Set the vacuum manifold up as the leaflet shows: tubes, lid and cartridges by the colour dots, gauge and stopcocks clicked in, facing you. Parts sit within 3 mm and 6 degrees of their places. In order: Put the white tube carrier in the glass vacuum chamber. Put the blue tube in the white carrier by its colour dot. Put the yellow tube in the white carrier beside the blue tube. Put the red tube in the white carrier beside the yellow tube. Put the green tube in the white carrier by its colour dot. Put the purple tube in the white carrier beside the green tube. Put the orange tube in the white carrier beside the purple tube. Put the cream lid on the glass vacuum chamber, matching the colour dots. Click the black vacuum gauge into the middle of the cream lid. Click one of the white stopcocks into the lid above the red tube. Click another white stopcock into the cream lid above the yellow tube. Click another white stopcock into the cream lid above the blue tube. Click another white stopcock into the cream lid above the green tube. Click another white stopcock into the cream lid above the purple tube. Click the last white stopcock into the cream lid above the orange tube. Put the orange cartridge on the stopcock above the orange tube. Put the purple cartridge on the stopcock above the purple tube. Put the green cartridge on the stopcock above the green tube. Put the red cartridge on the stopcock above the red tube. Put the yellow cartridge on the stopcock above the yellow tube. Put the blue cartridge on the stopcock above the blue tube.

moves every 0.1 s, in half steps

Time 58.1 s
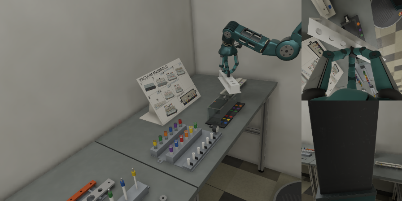C525 R591610558500600500497500400009t500488652i512507651m489507652e641575504

R503498504500502500500i484493491m516493491
Ri484493491m516493491
Ri484493491m516493491
Ri484493491m516493491
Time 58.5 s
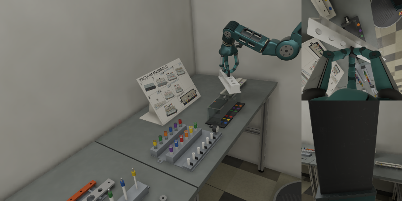C525 R591610559500600500496500400009t500488652i512507651m489507652e641575504

Ri484493491m516493491
Ri484493491m516493491
Ri484493491m516493491
Ri484493491m516493491
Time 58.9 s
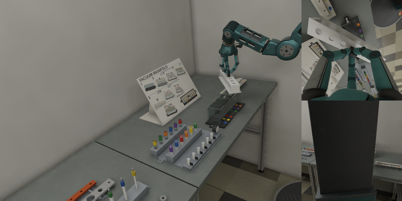C525 R591610559500600500496500400009t500488652i512507651m489507652e641575504

Ri484493491m516493491
R500498498500502500500i484493491m516493491
R502498498500506500500i484493491m516493491
R502500498500510500500i484493491m516493491
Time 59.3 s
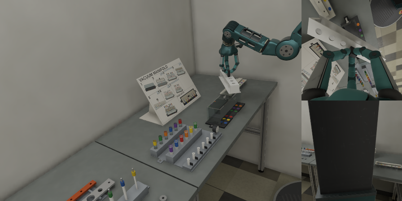C525 R592610558500600500493500400009t500488652i512507651m489507652e641575504

R502500498500514500500i484493491m516493491
R499500494500518500500i484493491m516493491
R497500492500520500500i484493491m516493491
R496500486500526500500i484493490m516493490
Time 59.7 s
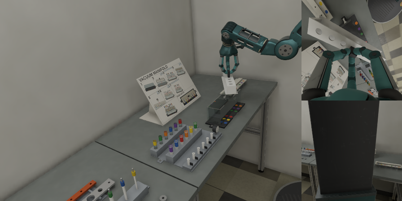C525 R591610557500600500481500402009t500488652i512507651m489507652e639574504

R491500481500532500500i484493490m516493490
R486504474500534498500i484493491m516493491
R481504470500534498500i484493491m516493491
R477506465500534500500i484493491m516493491
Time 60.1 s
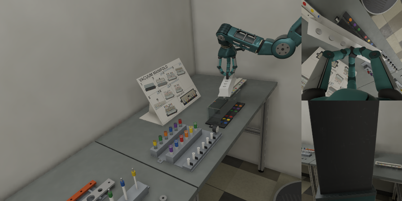C525 R588611552500600500455500410009t500488652i512507651m489507652e635572503

R472512460500536500500i484493491m517493491
R472524460500532500500i484493491m517493491
R475534465500524500500i484493491m517493491
R485536478498514500500i484493491m517493490
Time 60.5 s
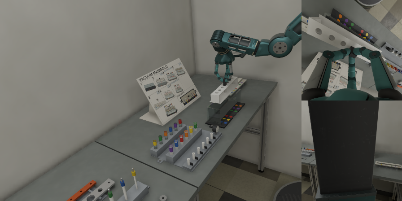C525 R582617544500600500438500422009t500488652i512507651m489507652e630569501

R493526491498506500500i484493491m517493490
R500514500i484493491m517493490
R502506500i484493491m517493490
R502504500i484493491m517494490
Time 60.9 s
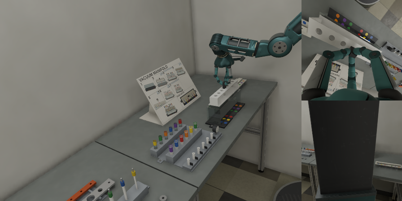C525 R582620543500600500437500423009t500488652i512507651m489507652e629569501

Ri484493491m517494490
Ri484493491m517494490
Ri484493491m517494491
Ri484493491m517494491
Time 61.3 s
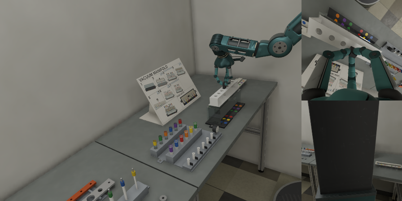C525 R582620543500600500437500422009t500488652i512507651m489507652e629569501

Ri484493491m517494491
Ri484493491m517494490
Ri484493491m517494490
Ri484493491m517494490
R500500502i484493491m517494490
R499502506502500502500i484493491m517494491
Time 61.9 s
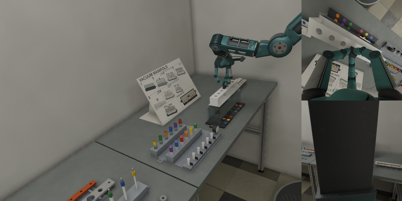C525 R582620543500600500437500422009t500488652i512507651m489507652e629569501

R499506506i484493491m517494491
R500508502500500500500i484493491m517494491
R500510500i484493491m517494490
R500510500i484493491m517494490
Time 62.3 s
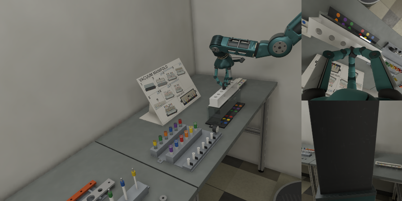C525 R582622544500600500437500422009t500488652i512507651m489507652e630569501

R500510500i484493491m517494490
R500510500i484493491m517494490
R500510500i484493491m517494490
R502510500i484493491m517494491
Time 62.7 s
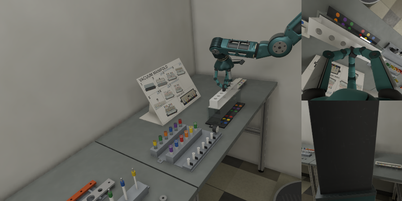C525 R582625544500600500437500422009t500488652i512507651m489507652e630569501

R502506500i484493491m517494491
Ri484493491m517494491
Ri484494491m517494490
Ri484494491m517494490
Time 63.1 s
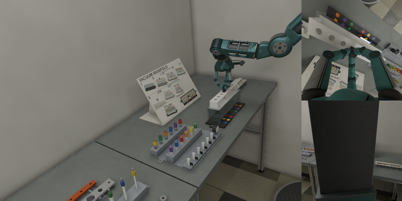C525 R582626544500600500437500422009t500488652i512507651m489507652e630569501

R500500500i484494491m517494490
R500506500i484494491m517494490
R500514500i484494491m517494491
R500530498i484494491m517494491
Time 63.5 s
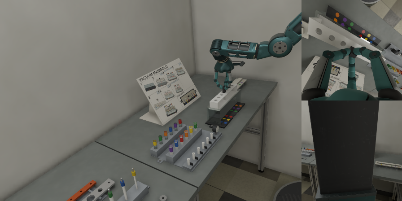C525 R582627544500600500437500422009t500488652i512507651m489507652e630569501

R500546498i484494491m517494491
R500554500t500509495i484494491m517494490
R498554500i484494491m517494490
R500544500i484494491m517494490
